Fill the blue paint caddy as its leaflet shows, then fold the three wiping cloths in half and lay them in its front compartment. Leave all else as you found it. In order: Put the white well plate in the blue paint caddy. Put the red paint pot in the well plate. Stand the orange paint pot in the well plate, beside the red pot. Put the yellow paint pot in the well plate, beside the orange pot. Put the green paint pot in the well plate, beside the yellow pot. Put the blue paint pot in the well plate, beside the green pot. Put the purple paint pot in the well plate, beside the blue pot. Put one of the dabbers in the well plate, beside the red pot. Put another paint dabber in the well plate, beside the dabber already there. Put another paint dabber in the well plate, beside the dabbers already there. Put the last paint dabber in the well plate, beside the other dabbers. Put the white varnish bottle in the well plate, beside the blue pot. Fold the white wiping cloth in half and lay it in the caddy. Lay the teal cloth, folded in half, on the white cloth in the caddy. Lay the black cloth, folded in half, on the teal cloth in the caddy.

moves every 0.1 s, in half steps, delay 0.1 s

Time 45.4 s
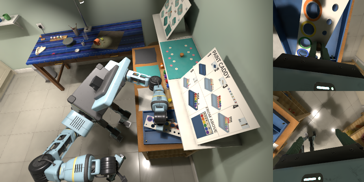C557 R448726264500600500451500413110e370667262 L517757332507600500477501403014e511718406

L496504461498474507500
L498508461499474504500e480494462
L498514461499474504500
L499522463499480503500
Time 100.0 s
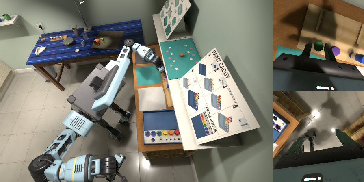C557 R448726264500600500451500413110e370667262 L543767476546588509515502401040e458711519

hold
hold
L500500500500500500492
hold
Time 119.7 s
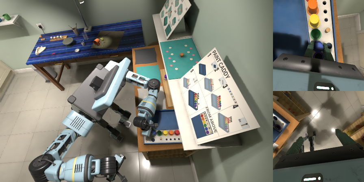C557 R448726264500600500451500413110e370667262 L504764323543590489469503405029e509718401

L500508500
L500508500
L500508500
L500508500
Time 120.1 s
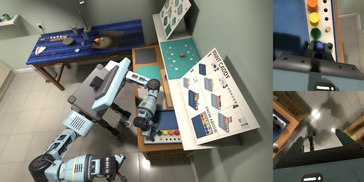C557 R448726264500600500451500413110e370667262 L504766323543590489469503405029e509719401

L500510500
L500510500
L500508500
L500508500
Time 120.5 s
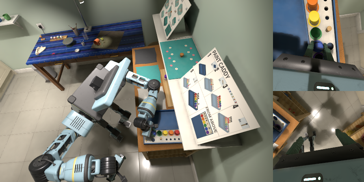C557 R448726264500600500451500413110e370667262 L504768323543590489469503405029e509720401

L500508500
L500506500
L500500500
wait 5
L500500500500500500511
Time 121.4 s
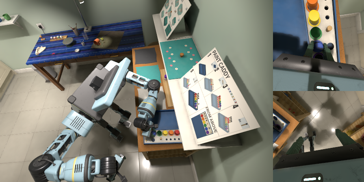C557 R448726264500600500451500413110e370667262 L504768323543590489469503405029e509721401

hold
hold
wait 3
L496490501
L492478502
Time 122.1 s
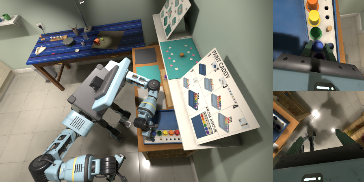C557 R448726264500600500451500413110e370667262 L504769323543590489469503405040e509721401

L489466504
L488460510
L498464532501498502500
L511476555501494502500
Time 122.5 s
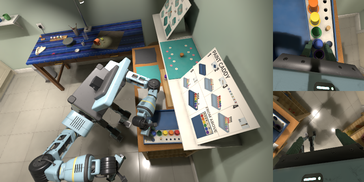C557 R448726264500600500451500413110e370667262 L502762324543590489469503405040e509718402

L522488577501492502500e528478567
L529498591501492502500e529468583
L531500597501490502500e528482594
L531500597501490502503e522498596
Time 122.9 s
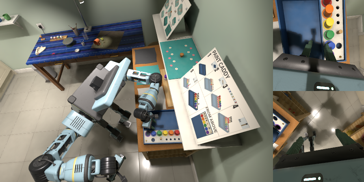C557 R448727264500600500451500413110e370667262 L505759337542590490473503404040e514714415

L530500595501492502500e515502594
L530500595501492502500e508498598
L529502598503490501500
L527500596500490500500
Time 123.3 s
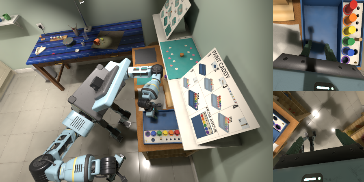C557 R448726264500600501451500413110e370667262 L513759360542591493479502402043e518713436

L525504597501492502500
L525500597503492501500
L525500597502492499500e476496604
L525500599500492500500
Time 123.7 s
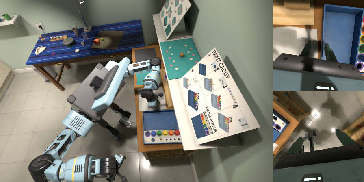C557 R448727264500600500451500413110e370666262 L518759381542591496486502401043e516715458

L525500597500492500500
L525502597500492500500
L527502596500492500500
L527500596500492500500
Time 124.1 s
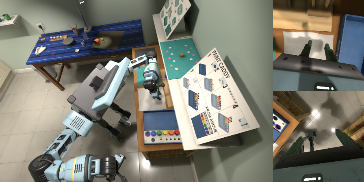C557 R448726264500600500451500413110e370667262 L523759400542591498491502400043e507715480

L525500597502492499500
L525500597502492499500
L527500596500492500500
L527500596500494500500
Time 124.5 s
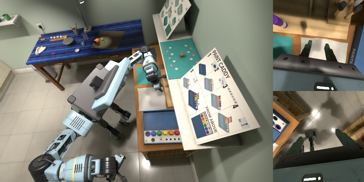C557 R448726264500600500451500413110e370667262 L529759423542591501497502400043e493716499

L529500598500494500500
L528498594500492500500
L525498586e441502538
L522500575500494500500e450506528
